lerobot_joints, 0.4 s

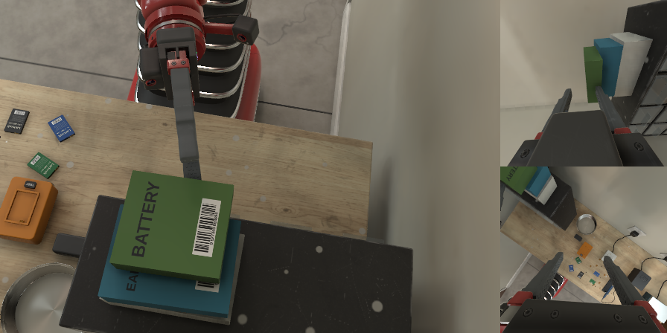R joints 47 33 -31 10 14 -39 172, 698 -120 502, 24 17 -95, 51 -86 -3, 80. L joints -3 4 -11 29 -45 -11 -75, 718 202 426, 95 31 1, 1 0 -100, 47. Torso joints 867. Camera 902 270 872, -39 -1 -92, -16 99 5
{"right_j1.pos": 47.4, "right_j2.pos": 32.5, "right_j3.pos": -30.5, "right_j4.pos": 10.0, "right_j5.pos": 14.3, "right_j6.pos": -38.8, "right_j7.pos": 172.2, "right_grip.pos": 100, "left_j1.pos": -3.3, "left_j2.pos": 3.6, "left_j3.pos": -11.0, "left_j4.pos": 28.7, "left_j5.pos": -44.5, "left_j6.pos": -11.5, "left_j7.pos": -74.7, "left_grip.pos": 59, "t1.pos": 867.2}

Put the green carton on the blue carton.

{"right_j1.pos": 47.4, "right_j2.pos": 32.5, "right_j3.pos": -30.6, "right_j4.pos": 10.1, "right_j5.pos": 14.3, "right_j6.pos": -38.9, "right_j7.pos": 172.3, "right_grip.pos": 100, "left_j1.pos": -0.8, "left_j2.pos": 5.4, "left_j3.pos": -11.4, "left_j4.pos": 26.8, "left_j5.pos": -46.4, "left_j6.pos": -11.1, "left_j7.pos": -72.5, "left_grip.pos": 59, "t1.pos": 867.2}
